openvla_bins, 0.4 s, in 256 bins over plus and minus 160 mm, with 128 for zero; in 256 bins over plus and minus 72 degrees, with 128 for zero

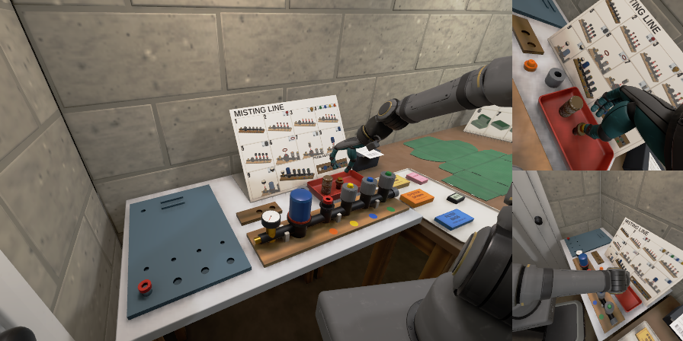R 271 -9 742, 2 87 49, -70 -34 63, 24, tips 13 23 104, 20 59 105, 5 59 105. Camera 1283, -3 -87 -50

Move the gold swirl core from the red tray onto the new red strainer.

130 133 136 128 128 128 81 128 128 128 128 129 128 128 128 128
